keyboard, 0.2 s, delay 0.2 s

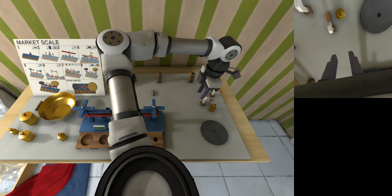R 254 451 378, -5 100 -2, 2 -2 -100, 29. Base. Head 0 52. Camera 585, 0 79 61, 100 0 0

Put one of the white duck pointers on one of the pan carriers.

> d13 f9 w4
